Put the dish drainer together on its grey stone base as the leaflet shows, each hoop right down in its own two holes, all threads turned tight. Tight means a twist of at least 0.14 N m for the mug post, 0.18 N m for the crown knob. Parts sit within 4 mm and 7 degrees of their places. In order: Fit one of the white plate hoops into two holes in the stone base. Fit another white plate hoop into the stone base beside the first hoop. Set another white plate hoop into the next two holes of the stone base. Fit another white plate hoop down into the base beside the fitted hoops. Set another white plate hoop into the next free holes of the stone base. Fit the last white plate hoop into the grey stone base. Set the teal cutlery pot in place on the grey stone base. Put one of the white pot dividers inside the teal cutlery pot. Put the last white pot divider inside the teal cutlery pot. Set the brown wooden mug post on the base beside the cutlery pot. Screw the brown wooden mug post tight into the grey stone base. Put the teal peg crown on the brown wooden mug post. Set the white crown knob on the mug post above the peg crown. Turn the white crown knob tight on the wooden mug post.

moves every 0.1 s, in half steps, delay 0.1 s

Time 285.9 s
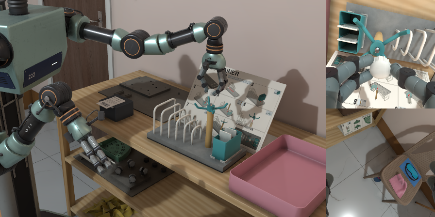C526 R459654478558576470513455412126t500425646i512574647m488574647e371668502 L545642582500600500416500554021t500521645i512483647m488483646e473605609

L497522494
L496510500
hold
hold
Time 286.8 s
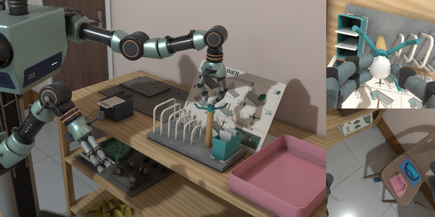C526 R459654478558576470513455412126t500425646i512574647m488574647e371668502 L545648579500600500416500554021t500521645i512483647m488483646e473606608

L496510502
L496508502
hold
hold
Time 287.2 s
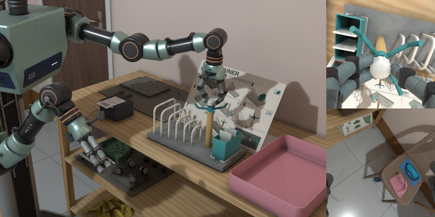C526 R459654478558576470513455412126t500425646i512574647m488574647e371668502 L545650579501600500416500554021t500521645i512483646m488483646e472608608

L498502502500542502500
L496502502500586502500
L496502504500604500500
L496502504500606500500
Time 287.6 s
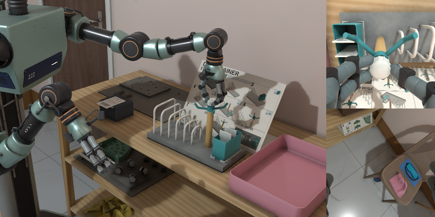C526 R459654478558576470513455412126t500425646i512574647m488574647e371668502 L545650579500600500436500576021t500521645i512483646m488483646e472607608

L496502504500606500500
L496502504500608502500
L496502504500610502500
L496502504500608500500
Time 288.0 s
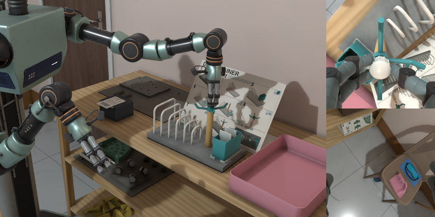C526 R459654478558576470513455412126t500425646i512574647m488574647e371668502 L545650579500600500508500600021t500520645i512483646m488483646e472608608

L495502506500608500500
L495502506500608500500
L497502506500610500500
L497502506502608500500
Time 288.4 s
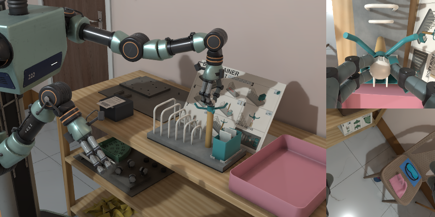C526 R459654478558576470513455412126t500425646i512574647m488574647e371668502 L545650579500600499576500565021t500521645i512483646m488483646e472608609

L497500506502606500500
L497502506500598500500
L497502506500566500500
hold
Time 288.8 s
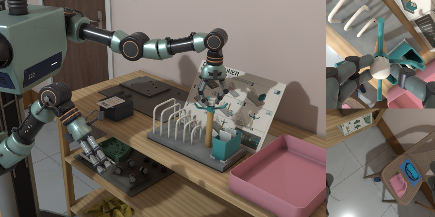C526 R459654478558576470513455412126t500425646i512574647m488574647e371668501 L545650579500600500600500494021t500520645i512483646m488483646e473607608

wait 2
Lt500494499i500504499m500504499
Lt500501500i500501500m500501500
Lt500501500i500498500m500498500
Lt500502500i500497500m500497500
Lt500503500i500496500m500496500
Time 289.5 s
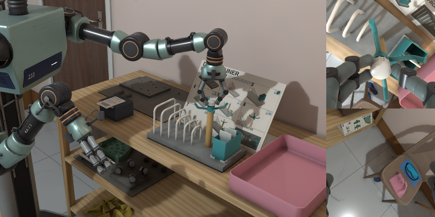C526 R459654478558576470513455412126t500425646i512574647m488574647e371668502 L545650579500600500599500484023t500523645i512482647m488482647e473607608

Lt500503500i500496500m500496500
hold
Lt500500499i500496500m500497500
Lt500500499
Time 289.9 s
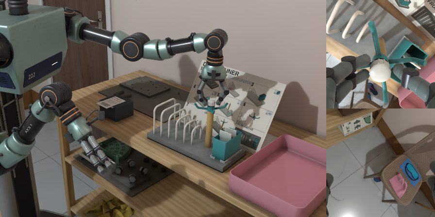C526 R459654478558576470513455412126t500425646i512574647m488574647e371668502 L546651580500600500599500484031t500526645i512478647m488477647e473607609

Lt500501500
L496498502500476500500t500501501m500499500
L496498502500432500500
L496496502500402500500
L496496502500392500500
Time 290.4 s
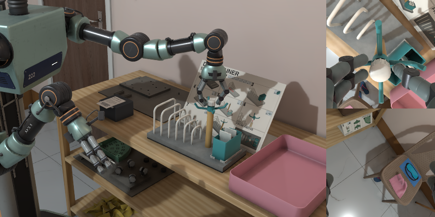C526 R459654478558576470513455412126t500425646i512574647m488574647e371668502 L545651580500600500600500507034t500526645i512475647m488475647e473607609

L496498502500388500500
L496498502500388500500
L498498502500388500500
L498498502500388500500
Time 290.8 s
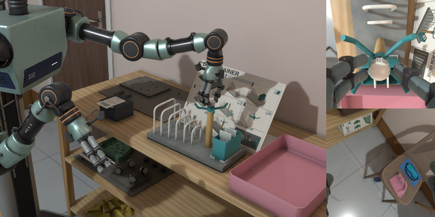C526 R459654478558576470513455412126t500425646i512574647m488574647e371668502 L545651580500600500564500577034t500526646i512475647m488475647e473607608

L496498502500390498500
L496500502500390498500
L496498502500388500500
L496496502500390500500
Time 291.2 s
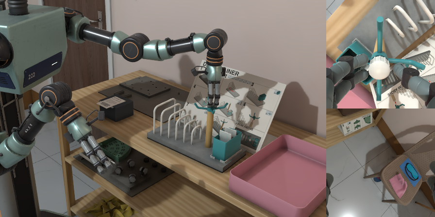C526 R459654478558576470513455412126t500425646i512574647m488574647e371668502 L545651580500600500487500599034t500526646i512475647m488475647e472608608

L496498502500386500500
L496500502500388500500
L496498502500390500500
L496496502500390500500
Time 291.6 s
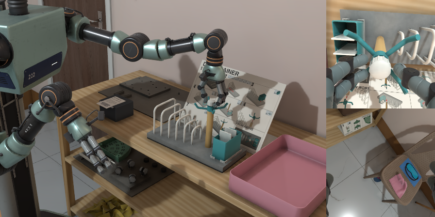C526 R459654478558576470513455412126t500425646i512574647m488574647e371668502 L545651579500600500418500557034t500526646i512475647m488475647e472608608

L496496502500388500500
L498498502500388498500
L498498502500388498500
L496498502500390500500
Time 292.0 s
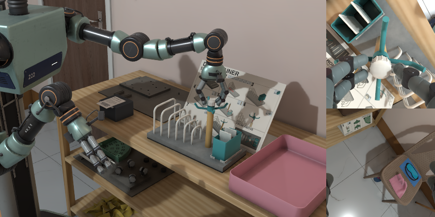C526 R459654478558576470513455412126t500425646i512574647m488574647e371668502 L545651579500600500402500479034t500526646i512475647m488475647e472607608

L496498502500390500500
L496498502500390500500
L496498502500412500500
L496498502500456500500
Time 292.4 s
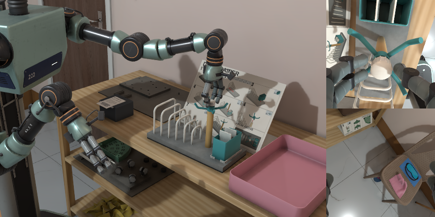C526 R459654478558576470513455412126t500425646i512574647m488574647e371668502 L545651579500600500448500415034t500526646i512475647m488475647e472607608

hold
hold
Lt500495500i500505500m500505500
hold
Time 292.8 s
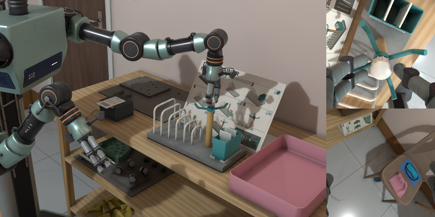C526 R459654478558576470513455412126t500425646i512574647m488574647e371668502 L545651579500600500465500406034t500526646i512475647m488475647e472607608

Lt500495500i500505500m500505500
Lt500499500i500505500m500505500
Lt500501500i500505500m500505500
L498498504i500506500m500505500
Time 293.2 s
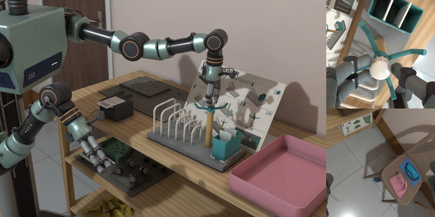C526 R459654478558576470513455412126t500425646i512574647m488574647e371668502 L545651579500600500465500406025t500522646i512480647m488481647e472607608

Lt500499500i500501500m500501500
Lt500493498i500503499m500502499
Lt500488496i500505497m500505497
Lt500485495i500509496m500508497
L496498504500524498500t500487496
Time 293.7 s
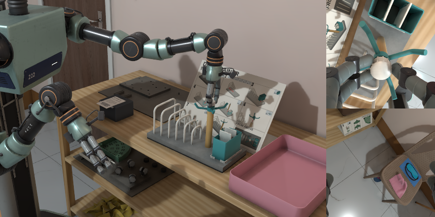C526 R459654478558576470513455412126t500425646i512574647m488574647e371668502 L545651579500600500465500406022t500522645i512483647m488483646e473607608

L496498504500568498500m500508497
L498496504500600500500i500509497
L498498504500610502500
L496498504500612500500
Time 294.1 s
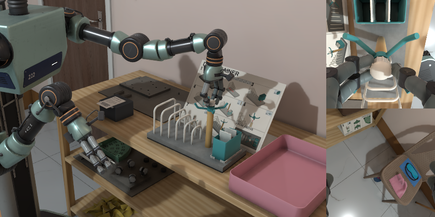C526 R459654478558576470513455412126t500425646i512574647m488574647e371668502 L545651579500600500422500437021t500521645i512483646m488484646e472608608

L496496504498610500500
L496498504500614500500
L498498504500610500500
L496498502500612500500
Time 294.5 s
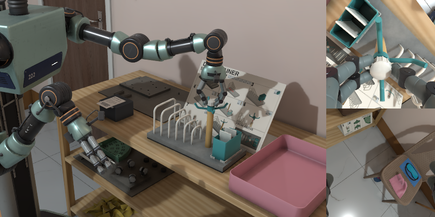C526 R459654478558576470513455412126t500425646i512574647m488574647e371668501 L545651579500600500401500513021t500521645i512483646m488483646e472608608

L496498504500612500500
L496498504500612500500
L498498504500610500500
L498498504500610500500
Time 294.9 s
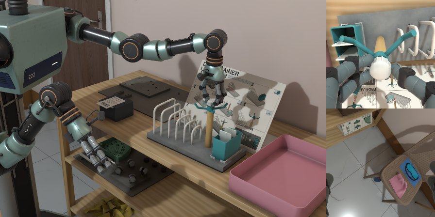C526 R459654478558576470513455412126t500425646i512574647m488574647e371668501 L545651579500600500443500582021t500521645i512483647m488483646e472608608

L496498504500612500500
L496498504500612500500
L496498502500614500500
L496498502500612500500
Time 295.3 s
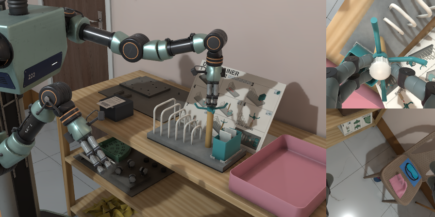C526 R459654478558576470513455412126t500425646i512574647m488574647e371668501 L545651579500600500521500598021t500521645i512482647m488483646e472608608

L496498504500610500500
L496498504500610500500
L496498504500612500500
L496498504500614500500
